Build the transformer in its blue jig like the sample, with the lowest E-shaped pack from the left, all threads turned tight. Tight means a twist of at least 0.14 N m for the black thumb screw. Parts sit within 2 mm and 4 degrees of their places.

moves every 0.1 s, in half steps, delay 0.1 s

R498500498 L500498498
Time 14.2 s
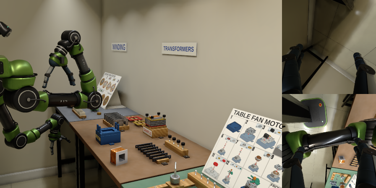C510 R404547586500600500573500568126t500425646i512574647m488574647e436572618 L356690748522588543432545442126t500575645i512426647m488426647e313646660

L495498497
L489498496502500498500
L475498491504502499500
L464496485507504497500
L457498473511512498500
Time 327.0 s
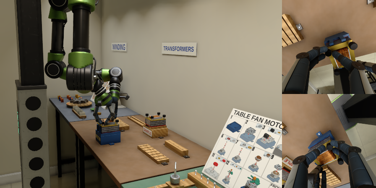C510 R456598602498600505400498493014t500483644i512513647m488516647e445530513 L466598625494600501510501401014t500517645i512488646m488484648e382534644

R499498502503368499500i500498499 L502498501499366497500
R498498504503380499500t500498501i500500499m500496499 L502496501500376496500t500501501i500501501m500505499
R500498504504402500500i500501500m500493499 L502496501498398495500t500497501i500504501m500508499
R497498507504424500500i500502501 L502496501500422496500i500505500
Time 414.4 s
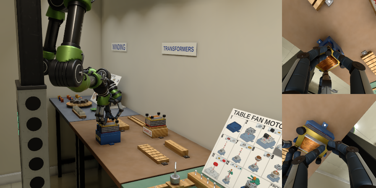C510 R456598602495600501454499411008t500484644i512505645m488514647e436525503 L467598625496600496590502456012t500518645i512488647m488488646e368531647

R499500502500620500500t500511496m500488496 L499500497498618499500m500510496
R499498502501634498500i500496499m500488496 L499498497498632499500i500510496
R499498502500642496500i500498500 L496498498498640499500
R499498502500642496500i500500501m500486495 L498498499498640499500t500489496i500512496m500505498
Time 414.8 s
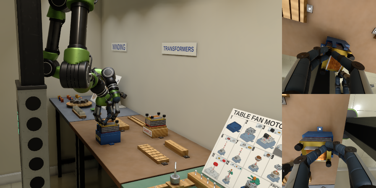C510 R456598602495600504411497454002t500486643i512499642m488513646e443527507 L466598625494600499549502413006t500514643i512489646m488493645e375533644

R499498502499636497500t500511496m500485494 L500498500497636501500t500489496i500514495m500503499
R499498502499622497500 L500498500496622503500
R499498502497598496500i500505503m500483493 L500496500499598502500t500489496i500517493m500499500
R499498502497564496500t500506497i500504502m500490496 L500496500499564502500t500494498i500511496m500499500
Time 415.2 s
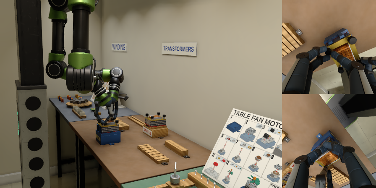C510 R456598602499600506404497528000t500488643i512494641m488513647e445531518 L466598625496600503474502403004t500513643i512487647m488498643e386535644

R499498502499520497500t500501500i500501501m500498500 L502496501499518502500t500499500i500502500
R499498502499476497500t500498500i500503501m500502500 L503498499499474502500t500502500i500499500m500497501
R501498503500432500500t500497500i500504501m500503500 L504498500500430500500t500502500m500496501
R501498503500400500500i500505501 L504500500500400500500m500496501
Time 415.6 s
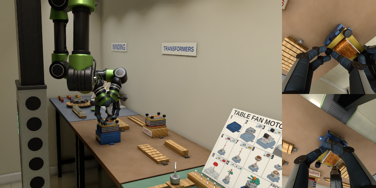C510 R455598602501600505410499543001t500486643i512494640m488514647e445532520 L465598625495600503460501408006t500515643i512485648m488498643e388535644

R502498505501378498500t500501500m500502500 L504498500500378500500
R502498505501366498500t500503500 L506500501500366500500m500497501
R501498507503362499500t500504500i500504502 L505500503499360497500m500498501
R501500507503364499500t500504499 L503500504499362497500
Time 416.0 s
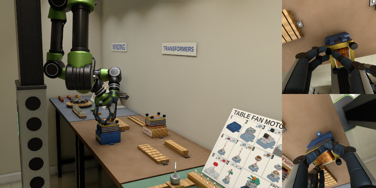C510 R455598602497600504401498486004t500485644i512496640m488517647e445529512 L466598624494600501517502401009t500516643i512485647m488494644e381534644

R500500509504376500500i500503502 L503500504499374497500t500499499
R498500508504388500500t500505498 L501500503499388497500
R498500508504410500500 L501500503500410496500m500504499
R497500505504430500500t500498501i500506505m500496500 L502498501500430496500t500505502i500505499m500498501
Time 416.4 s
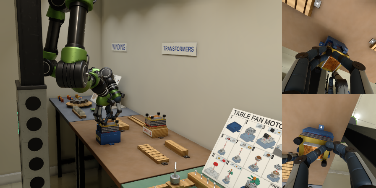C510 R456598602494600501436497423006t500485644i512500642m488517647e439526504 L466598625494600497579503439011t500516643i512485647m488490645e370531646

R496500505503456499500t500496502i500504504m500494500 L502498501500456496500i500507499m500498501
R496500503i500505503m500499500 L501500503
R496502503500506500500t500503499i500501500m500495498 L499500502500506500500t500499500i500502499m500502499
R496502500499530502500t500510496i500496497m500491495 L500500500500530500500t500493498i500506497m500507498
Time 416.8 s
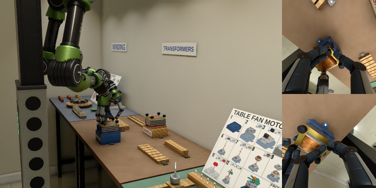C510 R456597603495600501464499407008t500484645i512503645m488516648e434525503 L467597625498600495594501467015t500520645i512488647m488487647e367530648

R496502498499560502500t500514494i500492496m500487494 L500500500500560500500t500487495i500510495m500511496
R496502500499584502500 L498500499500582500500t500487495i500512495m500512495
R498500499500606500500 L498500499500606500500t500489496m500511496
R497500501501624498500t500512495i500497499m500489496 L499500497500624500500
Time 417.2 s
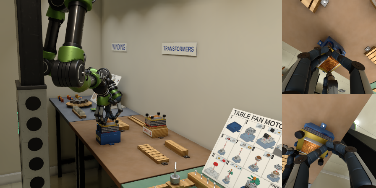C510 R456598602495600502441498419002t500487643i512499643m488514646e438526503 L466598625496600497583502444007t500515643i512491646m488491646e369531646

R498500499501638498500i500499500 L499498497498636499500
R498498499499644497500i500501501m500488496 L498498499498642499500i500512495m500507497
R498498499499642497500 L498498499497640501500t500489496i500514495m500505498
R496498500499634497500t500512495i500505503m500487495 L500498500497634501500i500516494m500502499
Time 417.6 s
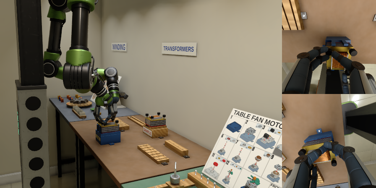C510 R456598602497600505401497488000t500488643i512494641m488514646e445530513 L466598625495600502515502401005t500515643i512488647m488497644e382534644

R496498498499616497500 L500498500497616501500
R496498498499592497500 L500498500497590501500t500489496i500519492m500498501
R496500500496560498500m500487495 L500498500499560502500
R496500500498534499500i500501501m500489496 L501498498499534502500
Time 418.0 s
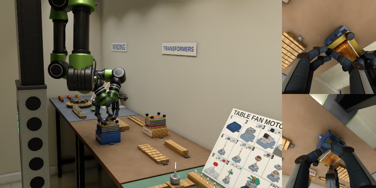C510 R456598602501600506410498544000t500489643i512493640m488512646e444532521 L466598625496600504459502409003t500514643i512487647m488500643e389535644

L501498498t500489496i500521491m500494503
hold
hold
Rt500511496
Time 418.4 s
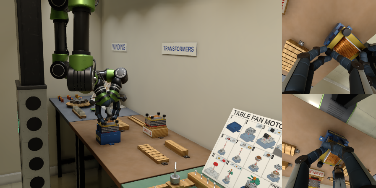C510 R456597602502600505417498556000t500489643i512493640m488511646e444533523 L465598625496600504446501416002t500513643i512487648m488501643e391535644

R496500500498500499500t500505498i500501500m500495498 L501496498500500500500t500495498i500510496m500497501
Rt500499500i500501500m500501500 Lt500501500i500501500m500499500
R496498500498498499500t500499500i500502500m500502500 L501496498498498499500t500502500i500499500m500498500
R496498498500496500500t500498500i500504501m500503500 L501496498498496499500t500503500i500498500m500497500
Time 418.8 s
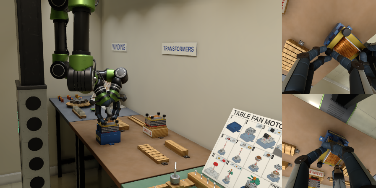C510 R456598602502600505417499556000t500487643i512492640m488512646e444533523 L465598625496600504447501415004t500514644i512486648m488501642e391535644

R498496499501494498500t500497500i500506501m500504500 L501494498498494499500t500503500i500497499m500495501
R498492499501494498500t500496500i500507502m500504500 L500492500500492500500
R498484499501492498500t500499500i500507502m500504500 L500484500500490500500t500499500m500494502
R501474498500488500500t500502500i500507503m500501500 L499476502500486500500t500497499
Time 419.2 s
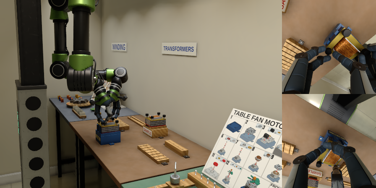C510 R455597602502600505415499553004t500484644i512495639m488516646e444533523 L466597625496600504450501413010t500517644i512483647m488498642e391535644

R504466491500486500500t500501500i500510503 L497466507503478499500t500497500m500496501
R510458480500488500500t500495501i500518504m500503500 L489458519505468498500t500502501i500495500m500489502
R518454458t500485502i500526505m500512501 L477454538510458498500t500513502i500487500m500479503
R528452433499496497500t500478502i500530504m500520501 L467452560512450497500t500522502i500480500m500472503
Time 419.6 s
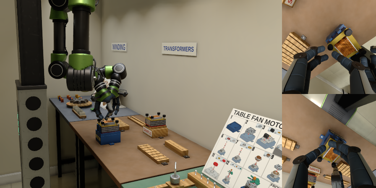C510 R457591600501600505411498546015t500482644i512510644m488519646e444532520 L465591627496600505463503407015t500517644i512480647m488489644e388535644

R540454408t500482501i500523502 L454454587514444498500t500519501i500484499m500477501
R549456393m500511500 L445454605517444497500t500512500m500486500
R554458384500500500500 L444458613516446499500
R552460387t500498500 L445462609516450499500
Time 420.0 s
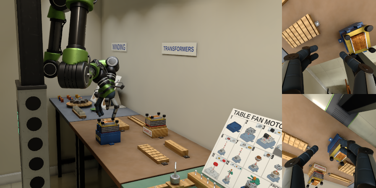C510 R464584585501600505411499545057t500462646i512536647m488537647e441527507 L458583641495599511493511401057t500537645i512463647m488464646e378533641

R541468406 L454470591513460500500t500501500
R529478432i500501500 L465478568511472501500m500499500
R516486461 L478486541506484501500
hold
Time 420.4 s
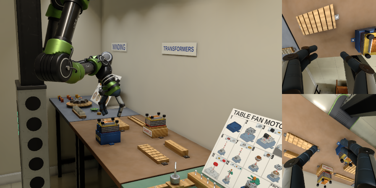C510 R470579570501600505411498545059t500461646i512537647m488538647e427519495 L451579656492598516515517403059t500539645i512462646m488463646e372532635

hold
L499500502502500501500
hold
hold
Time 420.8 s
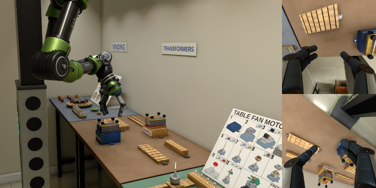C510 R471578569501600505411499545059t500461646i512538647m488538647e424518494 L450578657492598517517518403059t500539645i512462646m488462646e372532634

hold
hold
hold
hold
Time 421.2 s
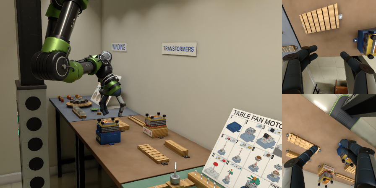C510 R471578569501600505411499545059t500461646i512538647m488538647e424518494 L450578657492598517517518403059t500539645i512462646m488462646e372532634

hold
R500500500
L500500500
hold
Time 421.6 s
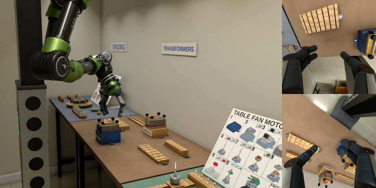C510 R471578569501600505411499545059t500461646i512538647m488538647e424518494 L450578657492598517517518403059t500539645i512462646m488462646e372532634

done
